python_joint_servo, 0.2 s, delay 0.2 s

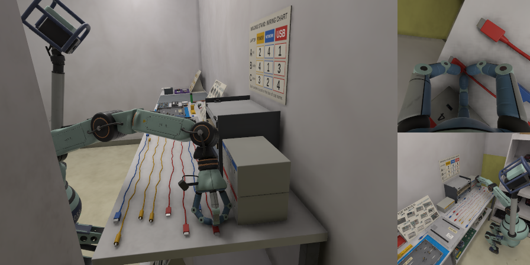R joints 28 52 34 -21 69 -113, 610 -436 6, 1 -49 -87, -2 87 -49, 14, tips 0 -15 133, 13 7 132, -13 7 132. Torso joints 48. Base. Camera 536 -974 448, 8 95 -31, 99 -10 -6
arm.servo_j([0.492, 0.907, 0.590, -0.367, 1.205, -1.964])
arm.gripper.move(0.014)
arm.move_thumb(0.000, -0.015, 0.133)
arm.move_index(0.013, 0.007, 0.132)
arm.move_middle(-0.013, 0.007, 0.132)
torso.move(0.048)
base.move(0.000, 0.000, 0.000)

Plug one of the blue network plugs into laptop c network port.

arm.servo_j([0.491, 0.912, 0.601, -0.370, 1.191, -1.957])
arm.move_index(0.013, 0.008, 0.134)
arm.move_middle(-0.014, 0.008, 0.134)
